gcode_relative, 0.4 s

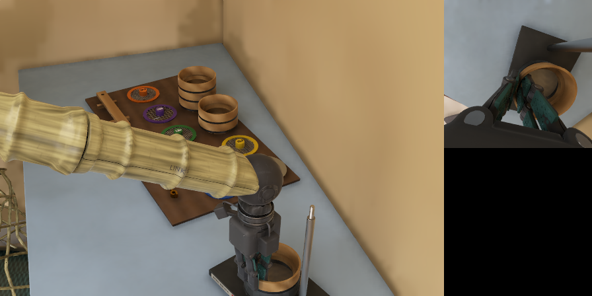R 797 -493 83, 0 1 -100, 83 56 0, 9. Base. Camera 693 -1276 942, 5 81 -58, 100 -6 0

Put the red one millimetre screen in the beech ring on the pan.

G91 G1 X-0.1 Y-0.2 Z3.1 A0.0 B0.0 C0.0 S21.6
